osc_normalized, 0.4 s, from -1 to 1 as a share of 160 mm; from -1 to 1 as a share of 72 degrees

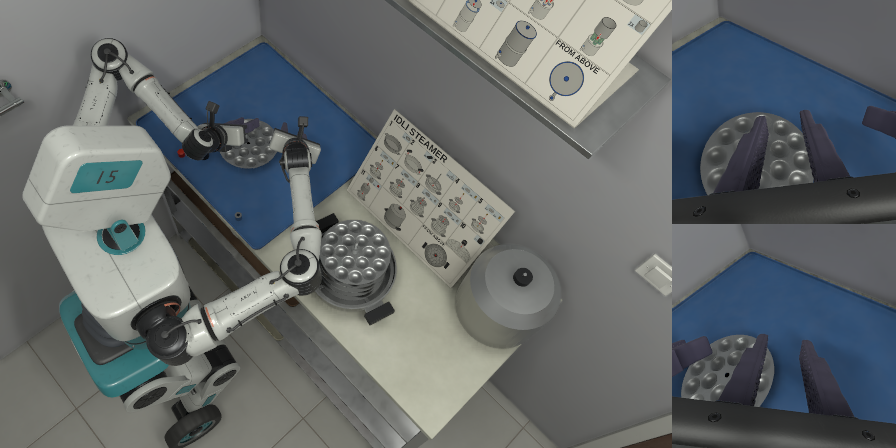R 615 167 986, 39 70 -60, 69 -65 -31, 38. L 526 261 978, 74 36 -57, 60 -73 31, 38. Base. Camera 55 -707 2394, 31 35 -88, 82 -57 6

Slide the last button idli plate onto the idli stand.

[-0.119, 0.340, -0.352, 0.045, -0.013, 0.062, 0.41, -0.292, 0.321, -0.313, -0.001, -0.035, 0.155, 0.41, 0.000, 0.000, 0.000]
